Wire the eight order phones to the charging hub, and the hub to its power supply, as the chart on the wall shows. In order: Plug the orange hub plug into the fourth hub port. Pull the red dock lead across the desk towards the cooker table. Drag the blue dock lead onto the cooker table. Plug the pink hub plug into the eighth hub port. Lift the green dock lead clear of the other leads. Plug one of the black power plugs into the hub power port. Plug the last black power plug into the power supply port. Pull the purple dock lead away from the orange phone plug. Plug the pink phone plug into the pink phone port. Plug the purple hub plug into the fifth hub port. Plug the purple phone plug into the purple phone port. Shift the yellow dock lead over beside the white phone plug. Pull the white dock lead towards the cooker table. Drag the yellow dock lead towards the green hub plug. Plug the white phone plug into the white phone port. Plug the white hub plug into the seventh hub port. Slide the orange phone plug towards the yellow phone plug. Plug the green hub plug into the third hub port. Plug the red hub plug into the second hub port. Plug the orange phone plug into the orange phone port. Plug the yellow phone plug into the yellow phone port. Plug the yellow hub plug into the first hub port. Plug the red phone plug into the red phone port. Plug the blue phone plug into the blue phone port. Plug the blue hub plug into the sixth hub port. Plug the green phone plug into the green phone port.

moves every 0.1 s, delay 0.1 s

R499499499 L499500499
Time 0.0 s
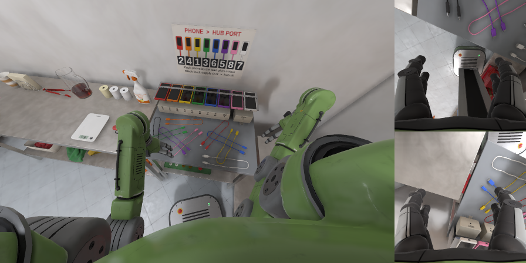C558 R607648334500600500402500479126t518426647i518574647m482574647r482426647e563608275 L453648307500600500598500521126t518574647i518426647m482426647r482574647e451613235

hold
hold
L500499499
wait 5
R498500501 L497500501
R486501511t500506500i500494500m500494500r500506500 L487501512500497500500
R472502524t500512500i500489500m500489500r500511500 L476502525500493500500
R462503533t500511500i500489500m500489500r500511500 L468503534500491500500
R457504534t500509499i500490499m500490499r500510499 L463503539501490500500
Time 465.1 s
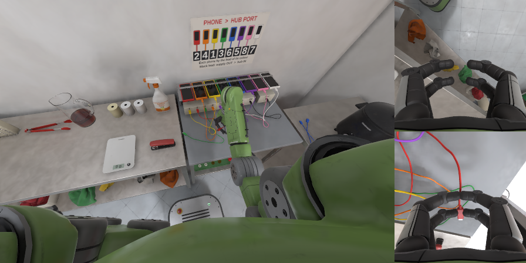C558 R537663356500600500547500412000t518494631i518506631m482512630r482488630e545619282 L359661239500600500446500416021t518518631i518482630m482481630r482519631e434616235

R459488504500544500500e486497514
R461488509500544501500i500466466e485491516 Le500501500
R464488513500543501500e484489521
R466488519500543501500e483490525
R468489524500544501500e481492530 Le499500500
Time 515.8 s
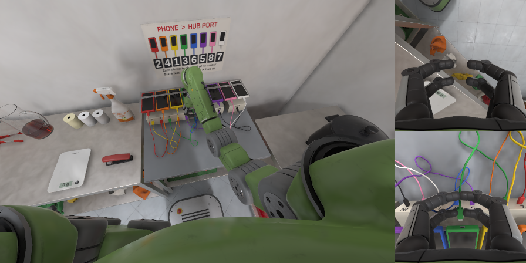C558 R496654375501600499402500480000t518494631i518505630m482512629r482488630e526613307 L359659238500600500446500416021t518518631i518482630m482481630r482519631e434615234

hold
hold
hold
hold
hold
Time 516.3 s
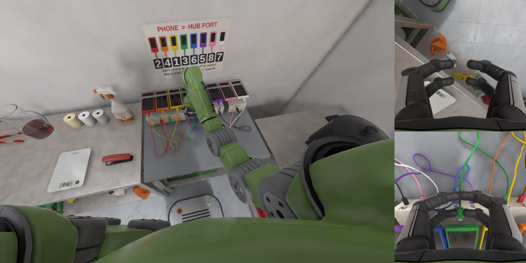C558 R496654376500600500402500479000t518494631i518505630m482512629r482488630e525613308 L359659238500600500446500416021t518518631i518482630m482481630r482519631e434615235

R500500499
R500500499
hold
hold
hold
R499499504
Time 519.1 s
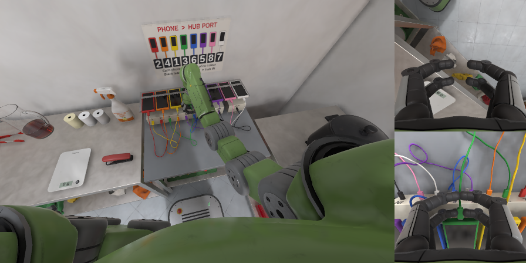C558 R494654382500600500402500479000t518494631i518505630m482511630r482488630e523610314 L359659239500600500446500416021t518518631i518482630m482481630r482519631e434615235

R500497507
hold
hold
hold
R501497503
R502497499i500467467m500467471r500534470
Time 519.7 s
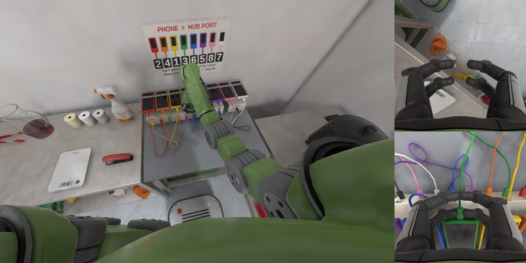C558 R494654383500600500402500480000t518494631i518505630m482511630r482488630e523610315 L359659239500600500446500416021t518518631i518482630m482481630r482519631e434615236

Rt500517485i500475478m500474480r500527479
R502498498t500502495i500494493m500490494r500510493
Rt500490499i500510499m500504500r500496499
Rt500489500i500513500m500506501r500494500
Rt500489502i500514502m500507501r500493501
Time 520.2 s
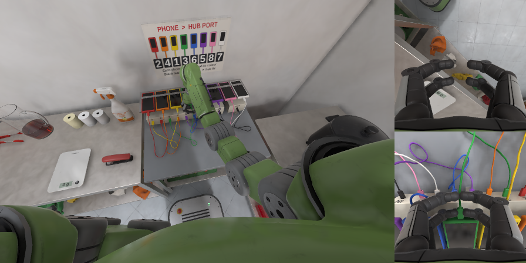C558 R494654381500600500402500479000t518491629i518507629m482512630r482488630e524610312 L359659238500600500446500416021t518518631i518482630m482481630r482519631e434615234

R501499499t500496501i500507502r500496501
Ri500501500m500502500r500499500
Rt500501500i500499500
Rm500499500
R501499500
hold
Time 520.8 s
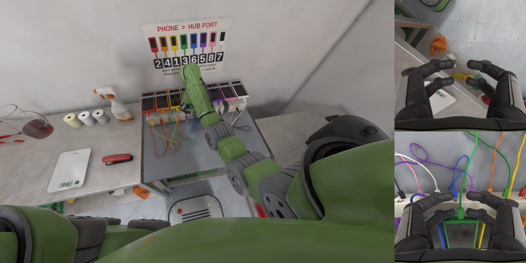C558 R494654381500600500402500479020t518482631i518518630m482518631r482482630e524610312 L359659238500600500446500416021t518518631i518482630m482481630r482519631e434615234

hold
hold
R501497497
R503489492
R504482485t500497500i500503500m500503500r500497500
R506481475t500495500i500505500m500505500r500495500
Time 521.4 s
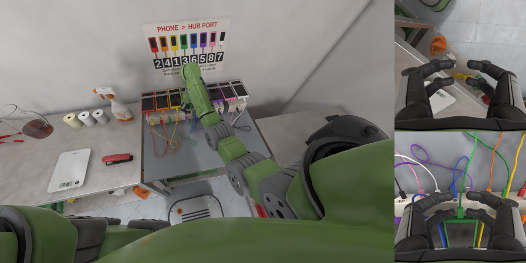C558 R495652380500600500402500479020t518482631i518518630m482518631r482482630e524610311 L359659238500600500446500416021t518518631i518482630m482481630r482519631e434615234

R507484466m500505500
R507488461
R506492458
R504497457t500494500i500507500m500506500r500494500
R502501458t500493500i500507500m500507500r500493500
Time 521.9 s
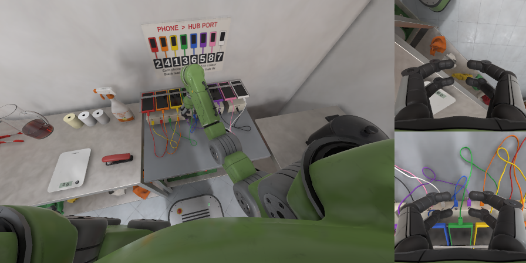C558 R497644363500600501402500479030t518477631i518522631m482523631r482477630e528611297 L359659238500600500446500416021t518518631i518482630m482481630r482519631e434615235

R501503460i500506500
R502503465
R501501479
R501500492
hold
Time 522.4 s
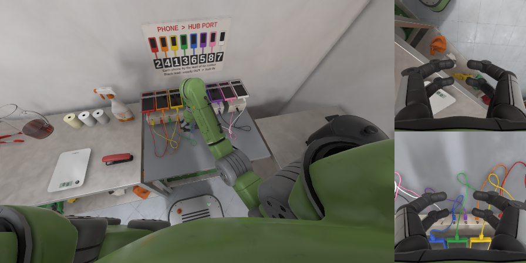C558 R498645345500600501402500479044t518470631i518530631m482530631r482470630e533611282 L359659239500600500446500416021t518518631i518482630m482481630r482519631e434615235

hold
hold
hold
hold
hold
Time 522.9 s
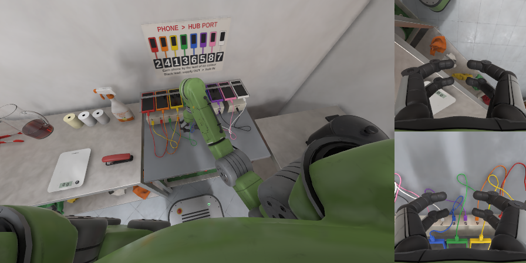C558 R498645345500600500402500479044t518470631i518530631m482530631r482470630e533611282 L359659239500600500446500416021t518518631i518482630m482481630r482519631e434615235

hold
R501500500
hold
hold
hold
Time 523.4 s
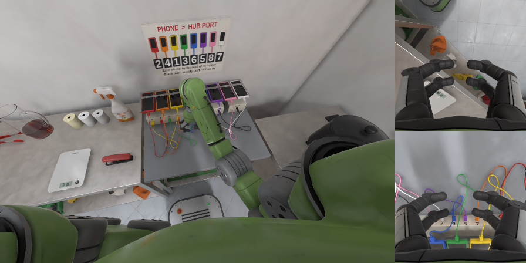C558 R498645345500600500402500479044t518470631i518530631m482530631r482470630e533611282 L359659239500600500446500416021t518518631i518482630m482481630r482519631e434615235

hold
hold
hold
hold
hold
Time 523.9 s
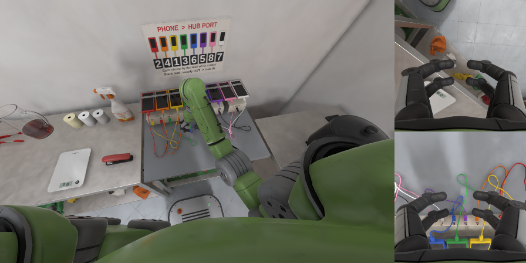C558 R498645345500600500402500479044t518470631i518530631m482530631r482470630e533611282 L359659239500600500446500416021t518518631i518482630m482481630r482519631e434615235

done
